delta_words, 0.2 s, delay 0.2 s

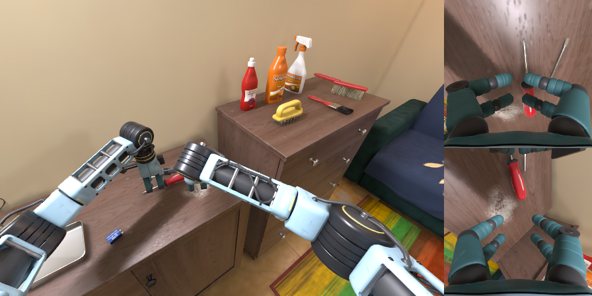R -84 442 426, -12 78 62, -15 -63 76, 44, tips 19 -30 131, 19 30 131, -19 30 131, -19 -30 131. L -234 525 446, 2 100 6, -37 -5 93, 14, tips 19 15 110, 19 -15 109, -19 -14 109, -19 14 109. Camera 572, 0 63 78, 100 0 0

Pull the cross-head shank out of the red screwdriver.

R right 0 open 1t500500500i500501500m500501500r500499500 L left 23 down 45 away 6 tipnear 1 ccw 8 tipright 2 open 3t500502500i500498500m500498500r500502500
